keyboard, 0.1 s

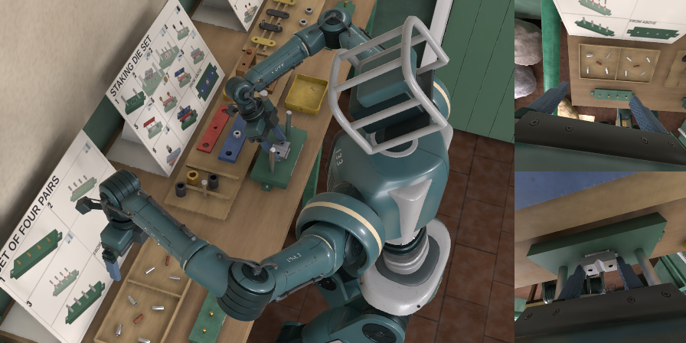R 90 1560 1370, 50 85 -15, 32 -2 95, 56. L -226 1326 869, 0 100 0, 46 0 89, 110. Base. Camera 1608, 2 77 63, 100 -2 0

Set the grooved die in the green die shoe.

R> a1 f1 k1 x10
